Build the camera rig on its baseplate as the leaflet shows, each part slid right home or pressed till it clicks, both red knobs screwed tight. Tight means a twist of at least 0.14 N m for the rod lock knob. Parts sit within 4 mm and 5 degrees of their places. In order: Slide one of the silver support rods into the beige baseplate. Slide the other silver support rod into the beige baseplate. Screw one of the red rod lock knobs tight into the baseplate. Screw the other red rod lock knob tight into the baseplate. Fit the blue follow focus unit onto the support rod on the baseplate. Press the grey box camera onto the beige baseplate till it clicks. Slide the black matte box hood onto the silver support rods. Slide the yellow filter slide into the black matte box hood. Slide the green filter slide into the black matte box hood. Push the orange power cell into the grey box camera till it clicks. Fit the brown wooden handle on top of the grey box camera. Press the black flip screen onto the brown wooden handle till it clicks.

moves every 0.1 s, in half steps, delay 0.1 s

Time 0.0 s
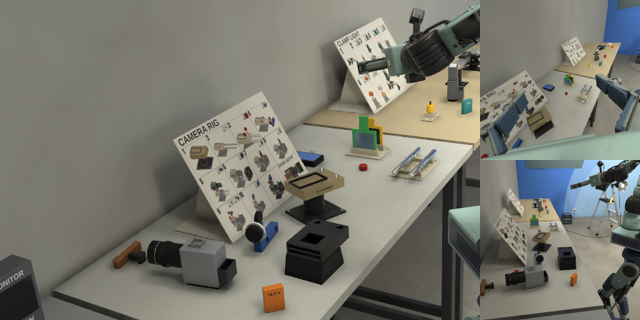C522 R577603643494528596599490509138e660546568

hold
B501501505
B503504516
B507508531
B510513546
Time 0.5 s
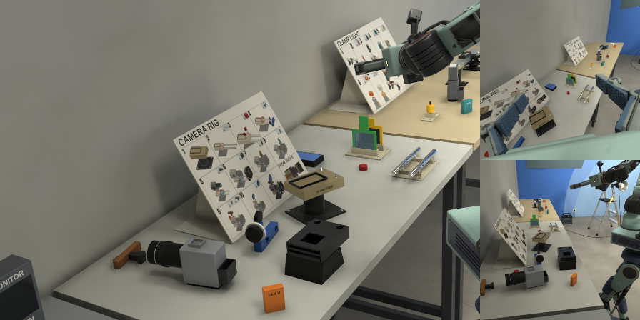C522 R573603642491528595599490512138e660546569

B512516558
B513518566
B513518569
B513518568
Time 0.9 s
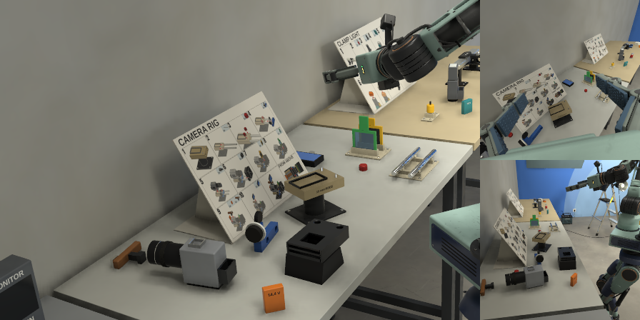C522 R552603633474528592595490530138e651546576

B512517564
B511515555
B509512544
B506507529
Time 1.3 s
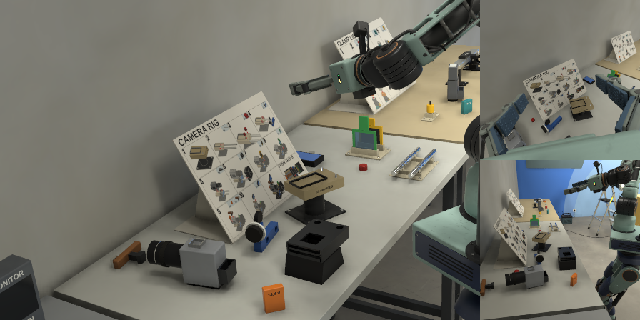C522 R535603622459528587589490545138e640546583

B503503514
B502501509
B505503518
B510505534
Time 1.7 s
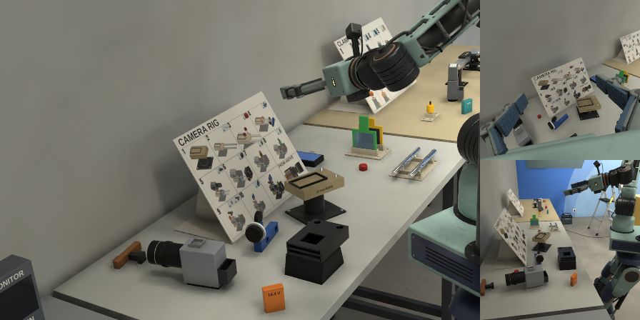C522 R528603617453528584585490551138e636546585

B515508549
B518510560
B520511567
B520511570
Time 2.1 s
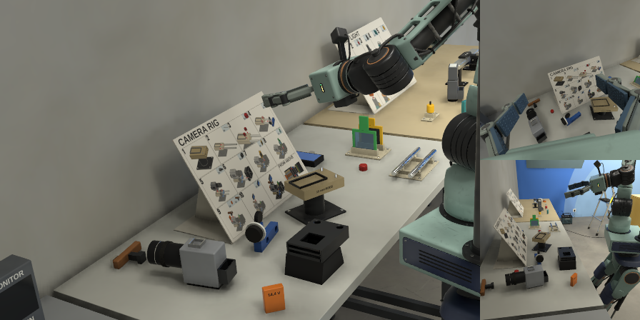C522 R515603606441528575576490564138e628546591

B519511568
B518510561
B515508551
B512506540
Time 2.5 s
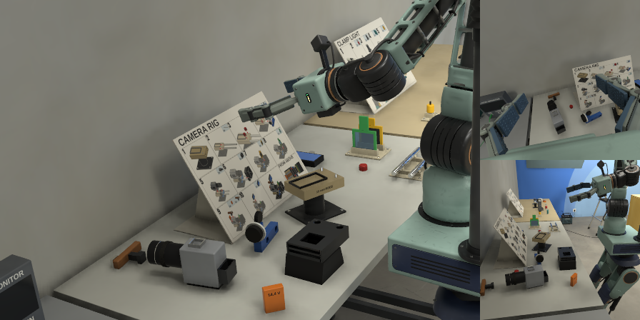C522 R502603590427528562562490578138e615546597

B507504525
hold
hold
hold
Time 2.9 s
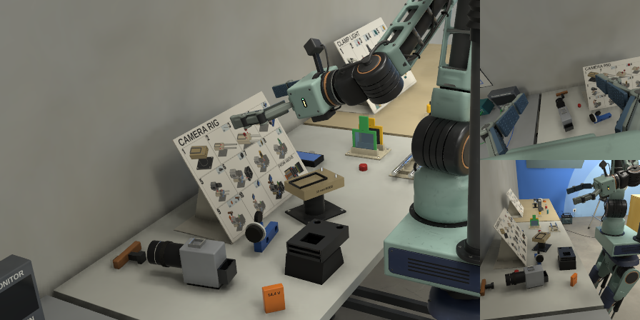C522 R498603584423528557557490581138e609546599

hold
hold
hold
R497512524489510498500
R494524552475518495500
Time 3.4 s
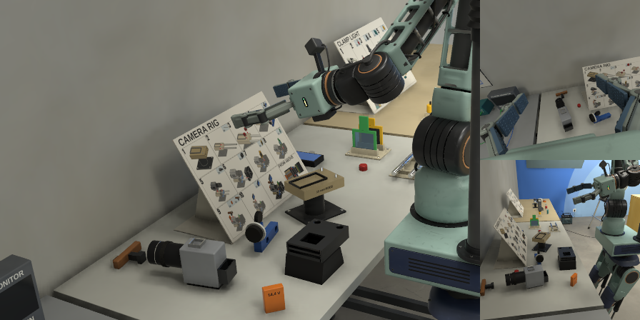C522 R498603584423528558557490581138e610546599

R504530577469526494500
R524530593467532493500
R540530596465534495500
R548528593468534495500e538518528
